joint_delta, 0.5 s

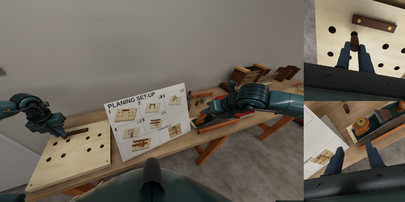R joints 96 74 -100 130 -119 69 -117, 443 -282 197, 51 0 -86, 0 -100 0, 45. L joints 105 82 -122 103 -92 73 -142, 383 453 103, -1 1 -100, 30 -95 -1, 17. Torso joints 480. Base. Head 0 41. Camera 113 0 556, 75 0 -66, 0 -100 0

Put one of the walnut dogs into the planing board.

L494500498499497492503483 B500500500
